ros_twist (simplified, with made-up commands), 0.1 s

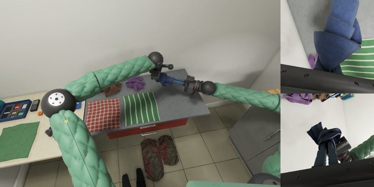R 736 -201 987, 59 81 5, -81 59 7, 7. L 806 -119 979, 28 -21 -94, -76 55 -35, 12. Base. Camera 145 148 1645, 64 -13 -75, -28 -96 -7

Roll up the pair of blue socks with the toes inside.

right_twist: {linear: {x: -0.004, y: -0.007, z: 0.000}, angular: {x: 0.00, y: 0.00, z: 0.00}}
right_gripper: {position: 0.008}
left_twist: {linear: {x: 0.031, y: 0.039, z: 0.002}, angular: {x: 0.00, y: 0.00, z: 0.00}}
left_gripper: {position: 0.007}
cmd_vel: {linear: {x: 0.000, y: 0.000}, angular: {z: 0.00}}
